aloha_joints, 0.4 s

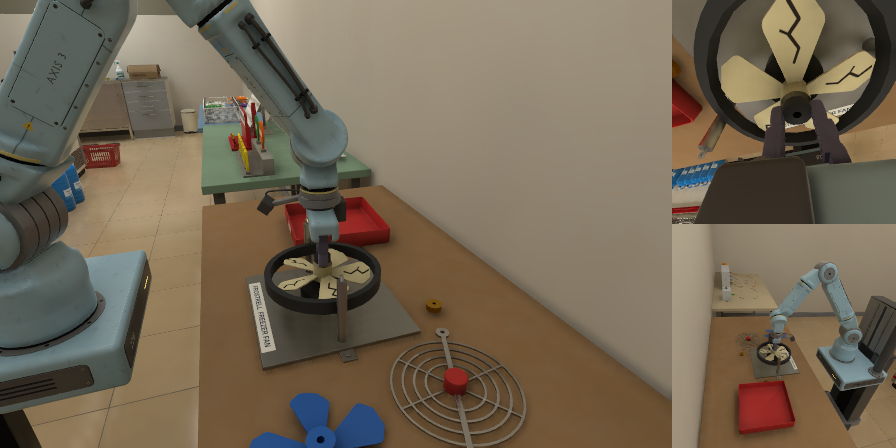R joints 17 31 15 115 -24 41 6, 511 -44 107, 0 0 -100, -17 -99 0, 27. Torso joints 522. Base. Camera 356 -621 429, 28 87 -41, 95 -31 -2
[0.299, 0.546, 0.264, 2.006, -0.418, 0.721, 0.103, 0.37, 0.522, 0.000, 0.000, 0.000]

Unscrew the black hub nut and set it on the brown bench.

[0.507, 0.567, 0.520, 2.046, -0.647, 0.740, -0.653, 0.25, 0.522, 0.000, 0.000, 0.000]
